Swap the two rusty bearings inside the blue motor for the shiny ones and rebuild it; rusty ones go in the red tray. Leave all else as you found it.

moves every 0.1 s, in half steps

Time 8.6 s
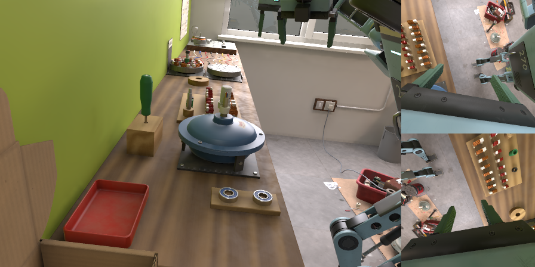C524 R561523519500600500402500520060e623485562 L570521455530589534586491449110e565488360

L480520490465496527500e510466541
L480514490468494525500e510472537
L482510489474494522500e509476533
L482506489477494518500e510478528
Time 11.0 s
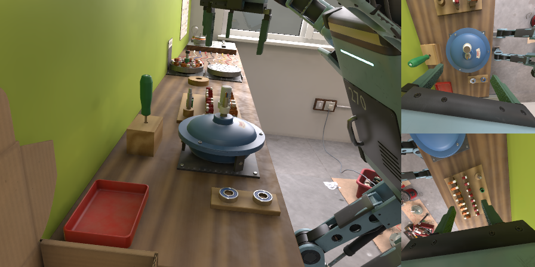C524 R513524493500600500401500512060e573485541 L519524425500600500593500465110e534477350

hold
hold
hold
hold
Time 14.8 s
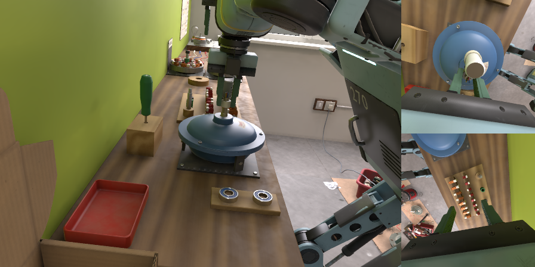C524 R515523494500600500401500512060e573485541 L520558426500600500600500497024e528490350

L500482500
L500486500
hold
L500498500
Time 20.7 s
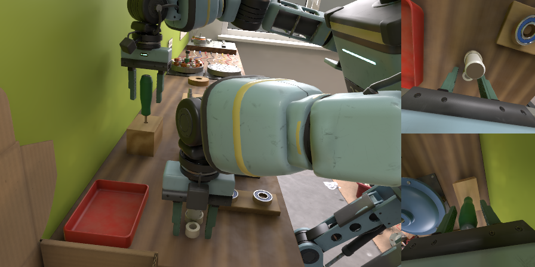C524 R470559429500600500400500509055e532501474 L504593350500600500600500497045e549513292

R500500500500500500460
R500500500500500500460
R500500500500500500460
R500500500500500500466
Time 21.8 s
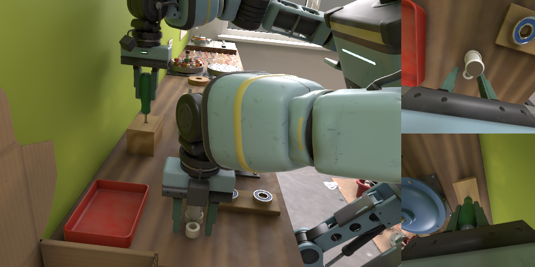C524 R470556429500600500400500509027e533500474 L504591350500600500600500497045e549512291

R502436499 L502436499
R502424499 L504420501e510464492
R499420498 L509410501e513460496
R501424497500502500500 L515406501e516462492
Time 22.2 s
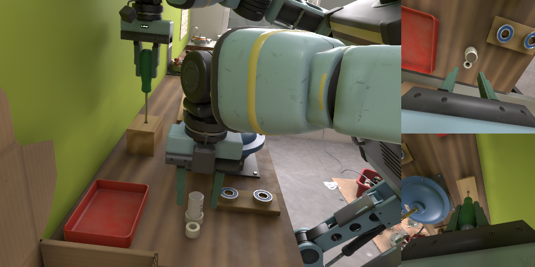C524 R470541429500600500400500509027e534494471 L505574350500600500600500497045e551505290

R507434496500506500500 L521406499500496500500e518466492
R518450485501520502500 L523418501500484500500e518470492
R533468472501538502500e513464506 L523434501499472498500e513472494
R553490457500558500500e513462514 L522458501499454498500e511480494
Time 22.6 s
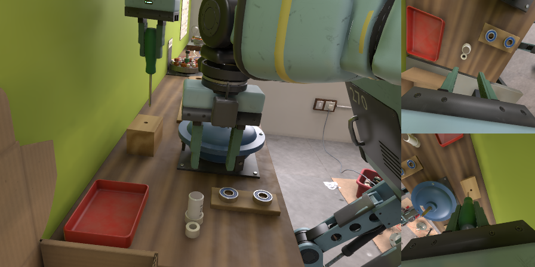C524 R473531427500600500402500520027e537487470 L509558350499600500600501505045e555498288

R566504446499574498500e514464516 L519478500502438499500e511488494
R572512444499582498500e513468513 L518492498502428499500e513492496
R573510446500584500500e515468506 L515494499502426499500
R572508450497590499500e517466501 L515496501501424497500
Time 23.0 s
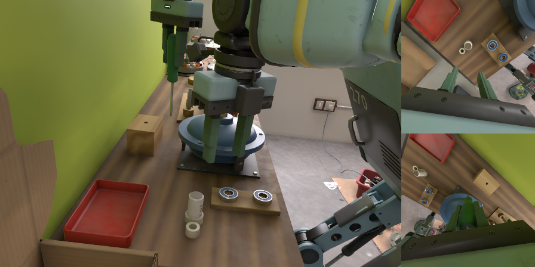C524 R487532416500600500427499568027e540480472 L513553350500600500587500550045e558496287

R570504457497594499500 L517496501499424498500
R564504464499590498500 L517498501500420500500
R554504471500578500500 L517496501502418499500
R540504480500556500500 L517496501502418499500e511492494
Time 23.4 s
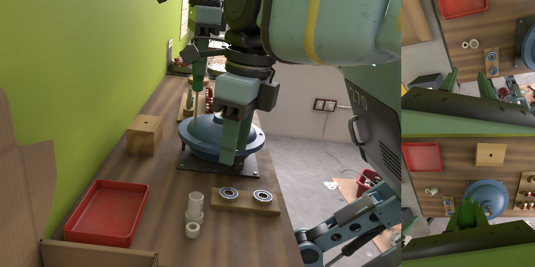C524 R501533407500600500483500599027e544472471 L517553350500600500546500589045e559495286

R524506490500534500500 L517496501502418499500e509490497
R509506497499516498500 L517496501502418499500e509492497
R501504497 L516496499501416497500e509492497
L517496501499418498500
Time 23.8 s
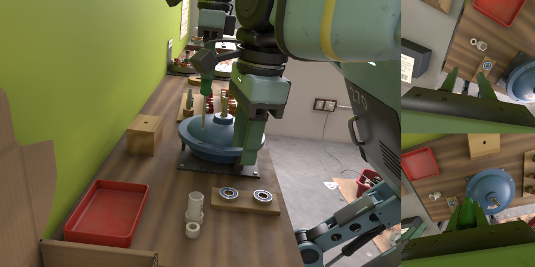C524 R506534405500600500506500600027e545471471 L520552350500600500486500599045e562493284

L517496501500418500500
R500500500 L517498501502422499500e506512492
L515498499502428499500
L512498498499442498500
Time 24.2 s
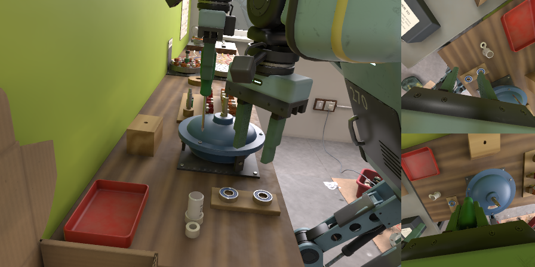C524 R506534405500600500506500600027e545471470 L524551350500600500428500570045e563494283

L509498501500462500500
L505498503500480500500
L500498500500492500500
hold
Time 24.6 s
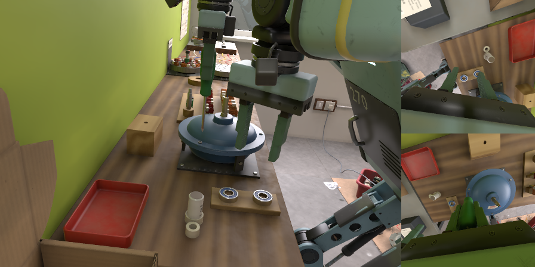C524 R506535405500600500506500600027e545471470 L525550350500600500416500555045e563494283

L500500500
hold
R499506503500502500500
R498520507
R496528508
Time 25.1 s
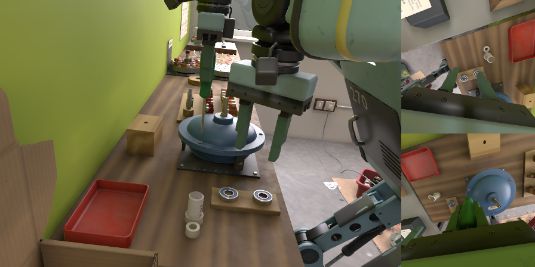C524 R506536405500600500506500600027e544471471 L525550350500600500417500555045e563494283

R497530505500502500500
R498526501
R500520500
R502512499500496500500
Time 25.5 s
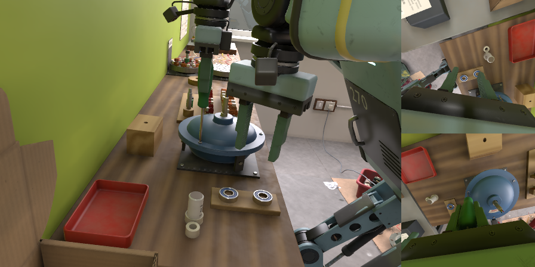C524 R505542406500600500507500600027e543473471 L525550350500600500417500555045e563494283

R500506500501490502500
R500506500500462500500
R499506498500422500500
R501506497500396500500e488522508
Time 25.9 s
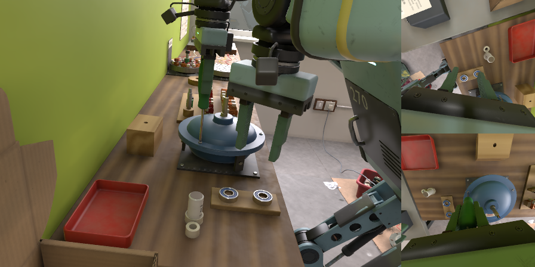C524 R505542405500600500478500597027e542476472 L525550350500600500417500555045e563494283

R501506497500386500500
R501506497500384500500
R501506497500384500500
R502506499500386500500e488524508
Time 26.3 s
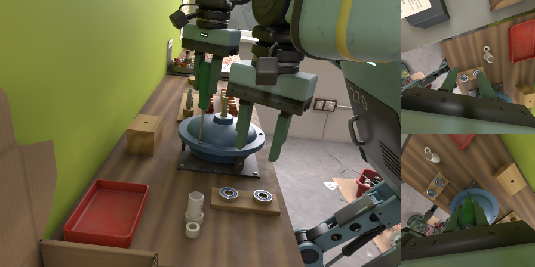C524 R506542405499600500418499558027e539481474 L525550350500600500417500555045e563494283

R502506499500384500500
R504506499500386500500
R503506501499386498500
R503506501499386498500e492520507
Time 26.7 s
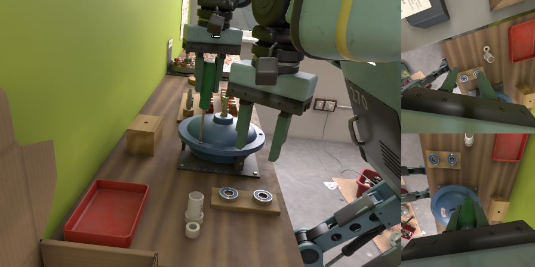C524 R506542405499600500406499467027e537485475 L525550350500600500417500555045e563494283

R503506501499386498500
R504506501500386500500
R503506503500384500500
R503506503499384498500
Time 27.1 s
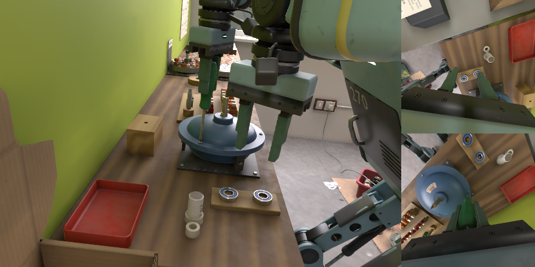C524 R507542405499600500452500413027e536489477 L525550350500600500417500555045e563494283

R501506504499386498500e493520504
R501506502501416497500
R500506500501458497500
hold
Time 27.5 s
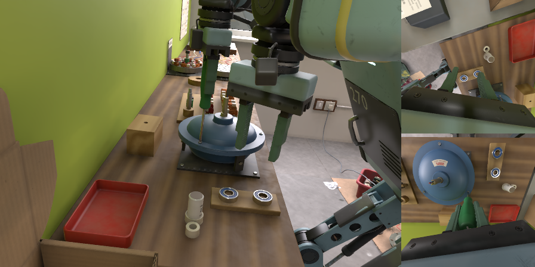C524 R507542406499600500519500402027e535492477 L525550350500600500417500555045e563494283

hold
hold
R503496501
R503486501499508498500
R502478499499546498500
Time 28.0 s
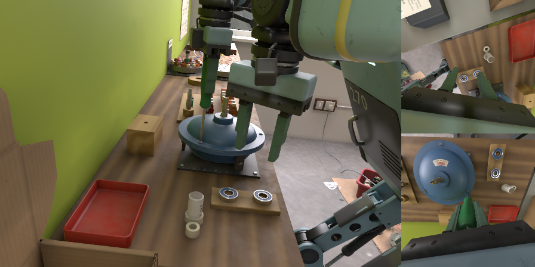C524 R507541406500600500518500402027e535491477 L525550350500600500417500555045e563494283

R499478498500586500500
R499482496500604500500e510470492
R497482497500608500500e512466492
R499482496500610500500
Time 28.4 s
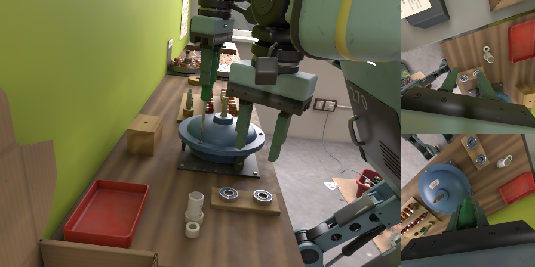C524 R507537405500600500450500414027e537486476 L525550350500600500417500555045e563494283

R499484496500608500500
R497490499500608500500
R496496499500608500500
R496498501500610500500e511478494
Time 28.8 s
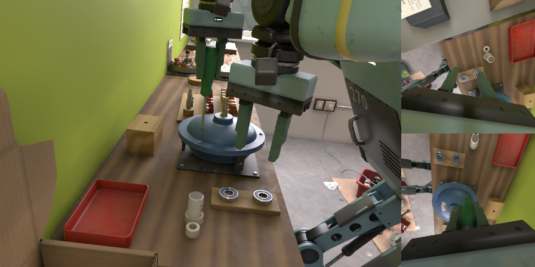C524 R506535405500600500403500477027e539481474 L525550350500600500417500555045e563494283

R496498501500610500500
R498498501500610500500
R498500501500608500500e513476494
R497500503500608500500
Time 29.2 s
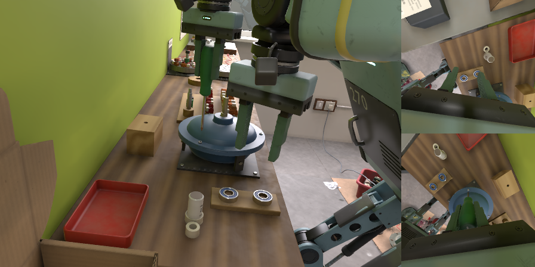C524 R506535405500600500416500555027e541477473 L525550350500600500417500555045e563494283

R499498503500608500500
R499500503500610500500e516474490
R499500503500608500500
R499500503500608500500
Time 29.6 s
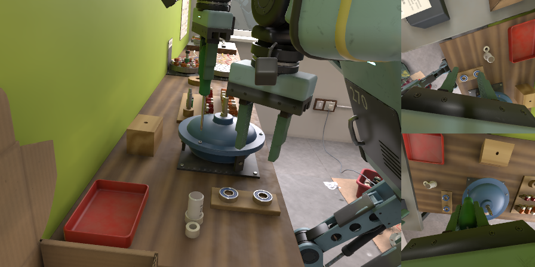C524 R505534405500600500481500598027e544471471 L525550350500600500417500555045e563494283

R501500504500610500500
R501498504500610500500e523470486
R501498504500608500500
R503498501500608500500
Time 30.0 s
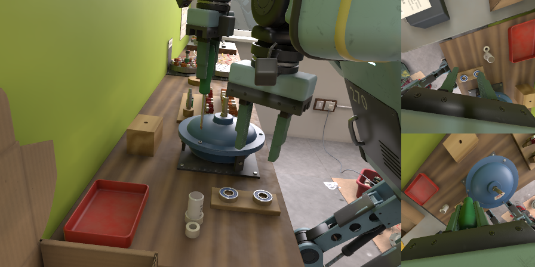C524 R505534406500600500559500581027e548466469 L525550350500600500417500555045e563494283

R503500501500606500500
R503500501500594500500e508490493
R503498501500578500500e494506508
R501500502499552498500
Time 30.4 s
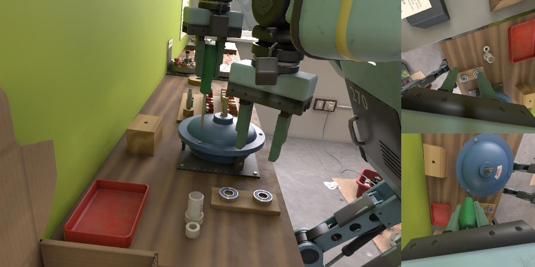C524 R506534406500600500597500525027e550463467 L525550350500600500417500555045e563494283

R500500500499530498500e494508506
R500498500500512500500
R500500500
hold
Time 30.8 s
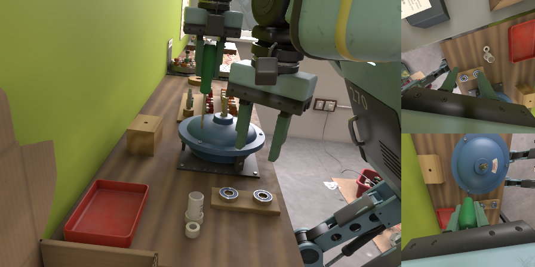C524 R506534406500600500599500512027e550464468 L525550350500600500417500555045e563494283

R500500500500500500500
R500504500
R500526500500498500500e482520510
R500546500500496500500e475532513
R498540501500496500500
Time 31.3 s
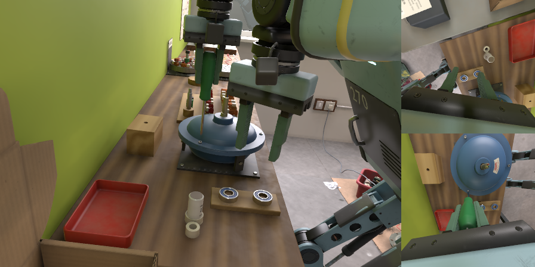C524 R506538406500600500599500513027e547468470 L525550350500600500417500555045e563494283

R500522500
R502508499500494500500
R500506500500482500500
R498504501500444500500
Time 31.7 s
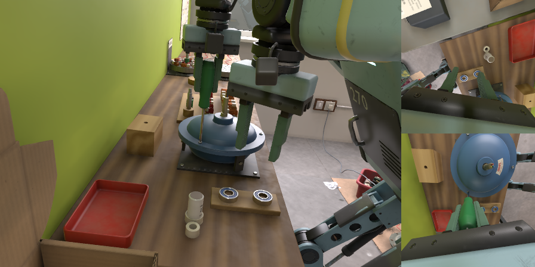C524 R506543406500600500599500517027e545470470 L525550350500600500417500555045e563494283

R496502499500406500500
R497502499500390500500
R497502499501386502500
R499502498501384502500
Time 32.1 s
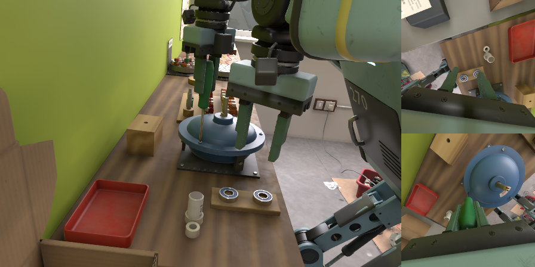C524 R505543406500600500558500581027e542475473 L525550350500600500417500555045e563494283

R499502498500382500500
R499502498500382500500e487524506
R499502498500384500500
R499502498500386500500
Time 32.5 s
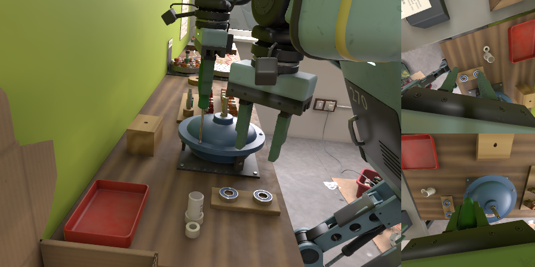C524 R505543405500600500476500597027e539481475 L525550350500600500417500555045e563494283

R499502498500384500500
R502502499500384500500
R502502499500382500500e492518503
R502502499500384500500
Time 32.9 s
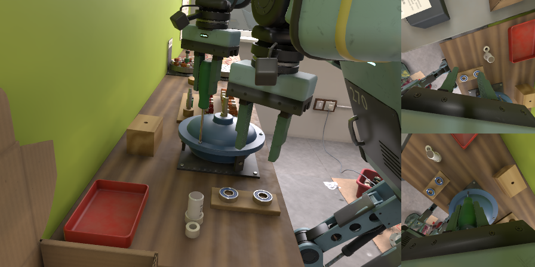C524 R506542405500600500416500555027e537486476 L525550350500600500417500555045e563494283

R502502499500384500500
R501502502500384500500
R501502502500384500500
R501502502500388500500e496510501
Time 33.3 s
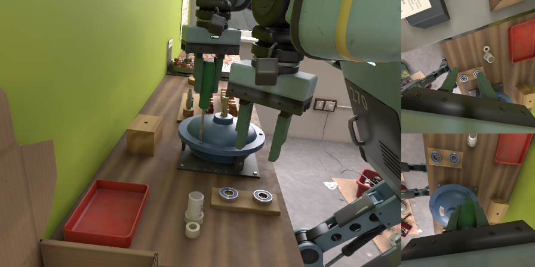C524 R506542405500600500408500462027e535491477 L525550350500600500417500555045e563494283

R501502502501394502500e500498500
R499502503501392502500
R499502503501386502500
R496504501501384502500
